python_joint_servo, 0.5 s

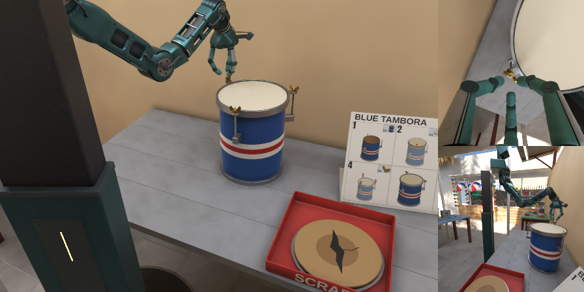R joints 43 40 83 13 -84 163, 502 -357 347, 0 0 -100, -93 38 0, 27, tips 0 -23 153, 19 11 153, -18 11 152. Torso joints 774. Base. Camera -722 -416 831, 83 7 -55, 5 -100 -4
arm.servo_j([0.746, 0.691, 1.441, 0.226, -1.465, 2.837])
arm.gripper.move(0.027)
arm.move_thumb(0.000, -0.023, 0.153)
arm.move_index(0.019, 0.011, 0.153)
arm.move_middle(-0.018, 0.011, 0.152)
torso.move(0.774)
base.move(0.000, 0.000, 0.000)

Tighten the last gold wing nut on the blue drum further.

arm.servo_j([0.767, 0.712, 1.398, 0.324, -1.483, 2.700])
arm.move_thumb(0.000, -0.021, 0.153)
arm.move_middle(-0.019, 0.011, 0.153)
